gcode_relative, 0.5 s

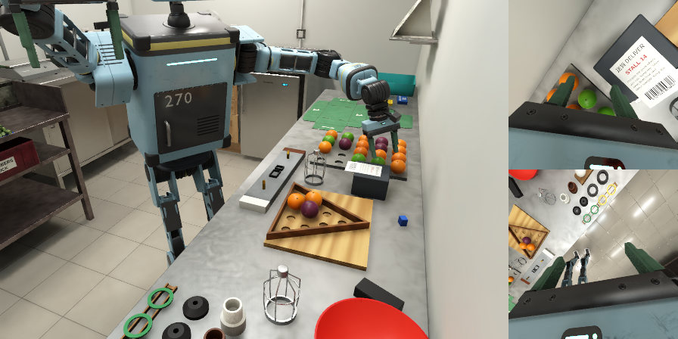R 529 -372 517, 9 0 -100, 0 -100 0, 110. L 512 512 115, 28 13 -95, -45 -86 -25, 66. Base. Camera 1134 -448 608, -73 49 -47, 56 83 0

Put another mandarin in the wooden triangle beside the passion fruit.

T2 G91 G1 X-2.3 Y65.9 Z-29.8 A0.7 B-3.2 C8.3 S65.6
